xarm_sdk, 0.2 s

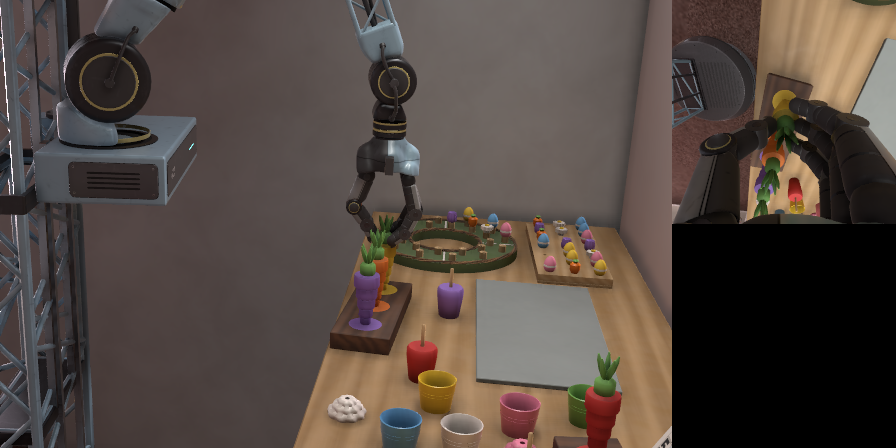R 535 86 144, 0 1 -100, 100 -2 0, 21, tips 0 -21 175, 30 15 176, 0 23 178, -30 14 176. Base. Camera 415 -1494 636, 2 96 -29, 100 -1 3
arm.set_servo_cartesian([535.2, 86.4, 144.2, -179.9, -0.3, 88.6])
arm.set_gripper_position(115)
arm.move_thumb(0.0, -20.8, 175.0)
arm.move_index(30.3, 14.8, 176.1)
arm.move_middle(0.0, 23.0, 178.2)
arm.move_ring(-30.3, 14.4, 176.3)
base.move(0.0, 0.0, 0.0)

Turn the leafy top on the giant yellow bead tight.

arm.set_servo_cartesian([536.0, 85.9, 143.8, -179.9, -0.3, 60.6])
arm.set_gripper_position(33)
arm.move_thumb(0.0, -12.9, 172.4)
arm.move_index(30.3, 14.7, 176.1)
arm.move_middle(0.0, 12.7, 175.1)
arm.move_ring(-30.3, 14.3, 176.3)
base.move(-0.1, 0.0, 0.0)
